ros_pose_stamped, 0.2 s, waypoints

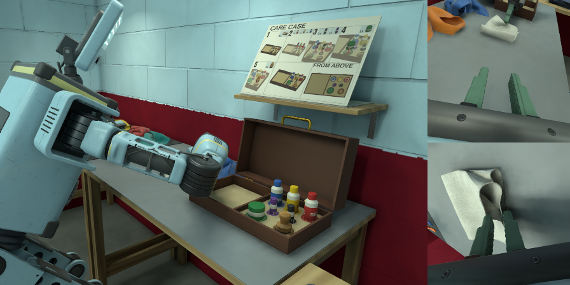R 511 -147 28, 1 65 -76, -1 -76 -65, 16. L 445 249 115, 20 -91 -38, -98 -21 -2, 31. Base. Camera -225 -1090 477, 66 71 -25, 74 -68 3
right_pose: {position: {x: 0.5105, y: -0.1467, z: 0.0282}, orientation: {x: -0.938, y: 0.008, z: -0.005, w: 0.346}}
right_gripper: {position: 0.0161}
left_pose: {position: {x: 0.4450, y: 0.2488, z: 0.1149}, orientation: {x: 0.642, y: -0.525, z: 0.439, w: 0.346}}
left_gripper: {position: 0.0309}
base: {forward: 0.0000, left: 0.0000, turn_left: 0.000}

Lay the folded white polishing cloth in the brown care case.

right_pose: {position: {x: 0.5100, y: -0.1550, z: 0.0352}, orientation: {x: -0.938, y: 0.008, z: -0.005, w: 0.346}}
left_pose: {position: {x: 0.4452, y: 0.2488, z: 0.1148}, orientation: {x: 0.642, y: -0.525, z: 0.439, w: 0.346}}
